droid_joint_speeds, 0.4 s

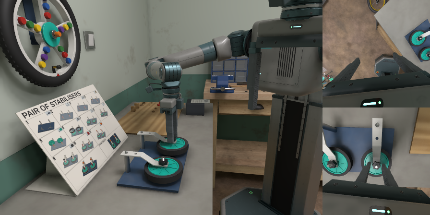R joints 73 35 -80 112 77 -95 126, 548 -141 75, 0 0 -100, -78 -63 0, 42. L joints 107 52 -89 107 104 -100 71, 562 300 304, 0 0 -100, 26 -97 0, 128. Torso joints 679. Base. Camera 978 519 442, -48 -83 -29, -86 51 -4

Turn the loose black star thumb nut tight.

[0.11, 0.01, -0.16, 0.00, 0.05, 0.11, -2.09, 0.67, 0.00, 0.00, 0.00, 0.00, 0.00, 0.00, 0.00, 0.00, 0.000, 0.000, 0.000, 0.000]
